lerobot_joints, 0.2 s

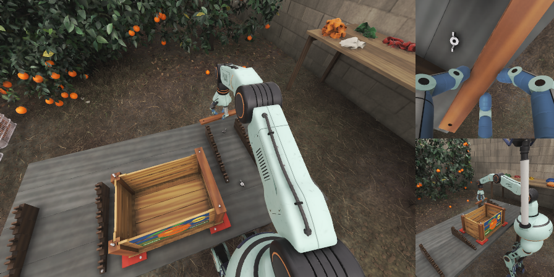R joints 8 59 46 1 67 -14, 662 -99 84, 0 0 -100, 100 9 0, 38, tips 0 -30 147, 21 14 146, -22 14 146. Torso joints 277. Base. Head -18 52. Camera 44 186 721, 59 -20 -79, -32 -95 0
{"j1.pos": 8.2, "j2.pos": 59.3, "j3.pos": 45.8, "j4.pos": 1.1, "j5.pos": 66.9, "j6.pos": -14.0, "grip.pos": 27, "thumb_x.pos": 0.0, "thumb_y.pos": -29.9, "thumb_z.pos": 146.8, "index_x.pos": 21.2, "index_y.pos": 13.5, "index_z.pos": 145.8, "middle_x.pos": -21.9, "middle_y.pos": 13.9, "middle_z.pos": 145.8, "t1.pos": 277.3, "forward.pos": 0.0, "left.pos": 0.0, "turn_left.pos": 0.0, "pan.pos": -18.5, "tilt.pos": 51.9}

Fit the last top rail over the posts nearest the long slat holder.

{"j1.pos": 8.1, "j2.pos": 54.6, "j3.pos": 45.1, "j4.pos": 1.1, "j5.pos": 72.3, "j6.pos": -20.3, "grip.pos": 16, "thumb_x.pos": 0.0, "thumb_y.pos": -22.1, "thumb_z.pos": 144.3, "index_x.pos": 19.2, "index_y.pos": 7.3, "index_z.pos": 144.0, "middle_x.pos": -20.5, "middle_y.pos": 8.7, "middle_z.pos": 144.7, "t1.pos": 277.4, "forward.pos": -0.1, "left.pos": 0.2, "turn_left.pos": 0.0, "pan.pos": -18.4, "tilt.pos": 51.9}
